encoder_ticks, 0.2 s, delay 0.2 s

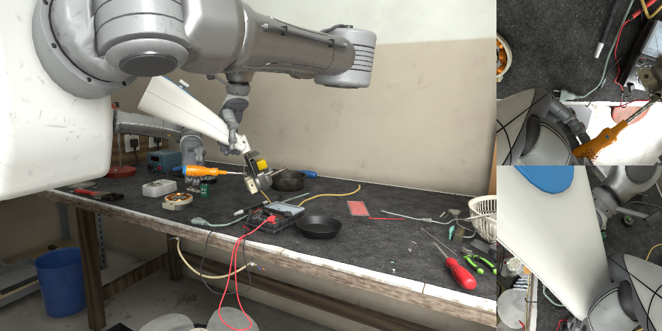R joints 78 37 -68 106 85 -83 29, 572 -15 216, -32 -35 -88, 49 74 -47, 7, tips 17 40 131, 25 66 133, 6 61 131, -10 72 129. L joints 57 40 -62 66 -62 93 -104, 542 70 155, -71 -70 -8, -2 -9 100, 18, tips 15 -31 134, 25 -64 135, 7 -67 134, -11 -65 131. Torso joints 675. Camera -220 -582 389, 82 53 -22, 54 -84 -1
2941,2469,1276,3252,3013,1100,2378,7,17,40,131,25,66,133,6,61,131,-10,72,129,2695,2506,1341,2793,1340,3102,864,18,15,-31,134,25,-64,135,7,-67,134,-11,-65,131,675

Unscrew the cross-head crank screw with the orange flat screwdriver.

2944,2470,1276,3259,3006,1099,2383,0,9,66,119,24,57,131,7,56,129,-10,62,126,2696,2514,1344,2809,1342,3103,875,4,9,-70,117,22,-47,128,6,-53,128,-11,-59,129,675
